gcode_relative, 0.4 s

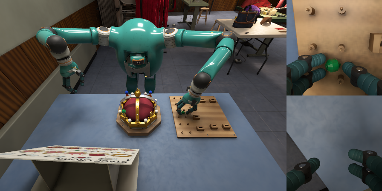R 495 -270 972, -1 0 -100, 94 -34 -1, 40, tips 0 -29 145, 12 28 146, -12 28 146. L 494 327 831, -2 -13 -99, -5 99 -13, 23, tips 0 20 146, 12 -20 147, -12 -19 147. Base. Camera 988 157 1421, -71 -10 -70, -12 99 -2

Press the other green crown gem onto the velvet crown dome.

T1 G91 G1 X0.0 Y0.0 Z0.0 A0.0 B0.0 C0.0 S39.7
T2 G91 G1 X-0.2 Y-0.3 Z-0.5 A0.0 B0.0 C0.0 S0.0
T2 M100 (thumb) 0.0 -3.4 0.0
T2 M100 (index) 0.0 4.8 0.1
T2 M100 (middle) 0.0 4.9 0.0
